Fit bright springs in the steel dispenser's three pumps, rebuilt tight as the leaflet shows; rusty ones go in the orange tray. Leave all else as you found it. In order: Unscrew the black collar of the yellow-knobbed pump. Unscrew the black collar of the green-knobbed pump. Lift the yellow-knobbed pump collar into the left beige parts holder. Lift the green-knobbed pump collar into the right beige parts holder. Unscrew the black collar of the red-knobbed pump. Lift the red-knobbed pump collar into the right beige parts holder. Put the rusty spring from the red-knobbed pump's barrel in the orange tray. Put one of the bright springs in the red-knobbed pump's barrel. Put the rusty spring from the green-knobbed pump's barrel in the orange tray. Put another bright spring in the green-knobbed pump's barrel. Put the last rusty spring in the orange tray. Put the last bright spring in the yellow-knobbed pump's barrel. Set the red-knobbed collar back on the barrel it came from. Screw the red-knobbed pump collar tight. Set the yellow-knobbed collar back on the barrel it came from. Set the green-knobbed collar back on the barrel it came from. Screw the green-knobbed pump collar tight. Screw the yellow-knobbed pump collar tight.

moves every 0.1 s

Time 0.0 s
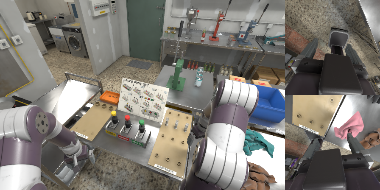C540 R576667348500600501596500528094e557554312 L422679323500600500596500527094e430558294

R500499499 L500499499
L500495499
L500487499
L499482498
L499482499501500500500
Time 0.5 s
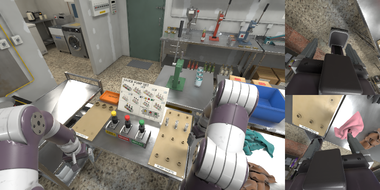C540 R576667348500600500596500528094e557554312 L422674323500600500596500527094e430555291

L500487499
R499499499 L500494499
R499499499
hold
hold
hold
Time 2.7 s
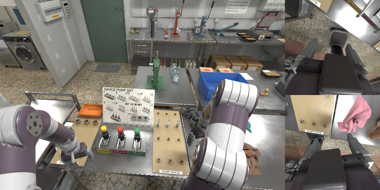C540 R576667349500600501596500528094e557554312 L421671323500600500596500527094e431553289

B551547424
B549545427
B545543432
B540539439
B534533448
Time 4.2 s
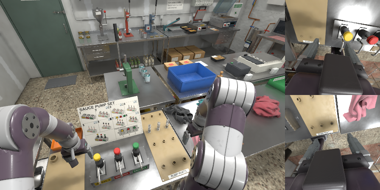C540 R568663348501600500596499528094e551550309 L423666323499600500597500526087e434549284

R446482497 L526475513500520500500
R444488497499500501493 L532486517499528500490
R443494498 L529495517499526499500
R441498499500500501494 L521499512500520499500
R441499498 L510500506500511499500
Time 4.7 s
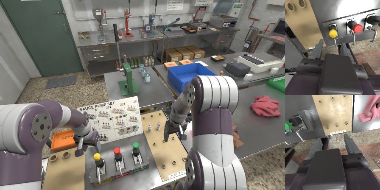C540 R537657348501600500596499527074e536546305 L437657331499600500599501486058e441547285

R441499497500500501493
R441499496
R441499497500501501494
R442500498 L501500499
R443500499500500502496
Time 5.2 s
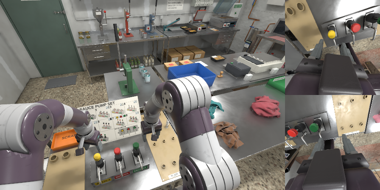C540 R507657348501600500596499526061e522547306 L438657332500600500598500483058e442548285

R453500498
R465499498
R481499498
hold
hold
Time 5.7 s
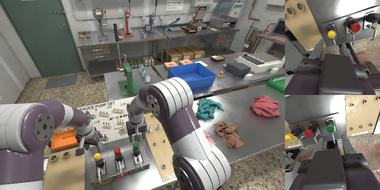C540 R491657347500600500596500527057e515549306 L439657332500600500598500483058e442548285

hold
L500499499
hold
hold
R500499498
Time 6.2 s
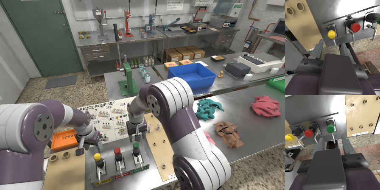C540 R491657347499600500596501527057e515549306 L438657332500600500598500483058e442548285

hold
hold
hold
R500501499 L500502499
R500507499e499509501 L500508499e500508500
R500515499e500516500 L501514499e500516499
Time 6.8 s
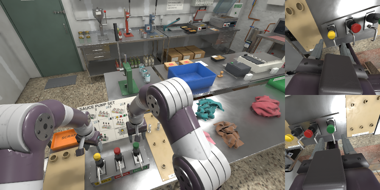C540 R491657347499600500596501527057e514548306 L438658332500600500598500483058e441547286

R501517499e500519500 L501517499e500519498
R501512499e500514500 L500513499e500514499
R500505499e500507500
R500501499
hold
hold
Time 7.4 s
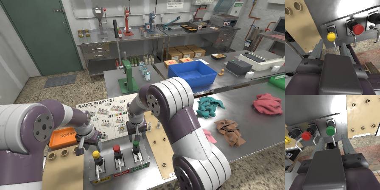C540 R491657347499600500596501527057e514549306 L438657332500600500598500483058e442548285

R500501499 L500502499
R497510501 L499511499
R495522503500502499500 L498523499501502500500
R495535503500512499500 L497537500501510500500
R497544501500522500500 L498546500501520500500
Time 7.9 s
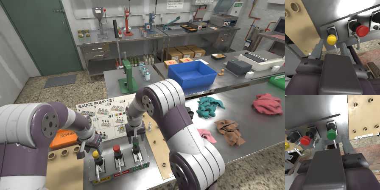C540 R490665349501600500598500520057e511554312 L438666332500600500597500477058e441553291

R499546500501527500500 L499548500500527500500
R501543498501528500500 L500544499501528501500
R501534498501520500500 L500535498501519501500
R501523498501509501500 L501524499501509500500
R500511498 L500512499501503500500
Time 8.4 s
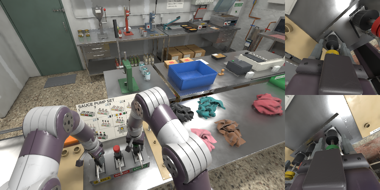C540 R489685348500600500599499483057e506567320 L438687332500600500583500444058e440566302

R500504498501501500475 L500503499501501500475
hold
R500499500500500500500
hold
hold
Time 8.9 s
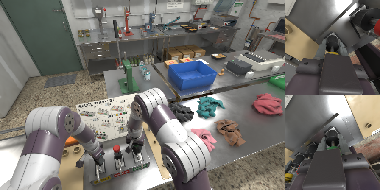C540 R489686348501600500598499483041e505568321 L437688332500600500582500443041e440567302

hold
L500499499500500500490
hold
L501499500
R501499499
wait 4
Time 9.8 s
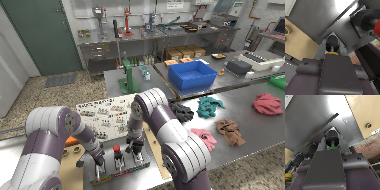C540 R489686349500600500598500483041e505568321 L438688332500600500582500443041e440567302

R501499499500475500500 L500499500500475500500
R501499499500450500500 L500499500500450500500
R501499500499438500500 L501499500500438500500
R501499500499437500500 L501499499501438500490
R501499500500438500500 L501499499501438499490
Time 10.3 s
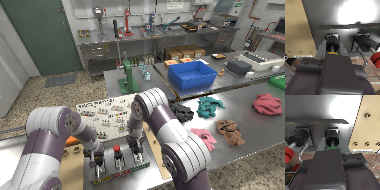C540 R489686349500600500581500558041e506568321 L437688332499600500598501518040e440567302

R501499499500438500500 L501499499500438499490
R501499499500438500500 L501499499500438499500
R501499499499438500500 L502499499501438499500
R501499499499439500500 L502499500501438499500
R501499499499439500500 L502499500501438499500
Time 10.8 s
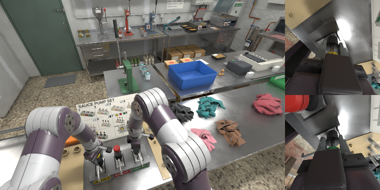C540 R489686349500600500483500599041e506568321 L437688332499600499526501596040e440567302

R502499499499438500500 L502499500501438500500
R502499499499438500500 L502499501501438500500
R502499499500438500500 L502499501502438500500
R502499499500439500500 L502499501502438499500
R501499499499439500500 L502499501502438500500
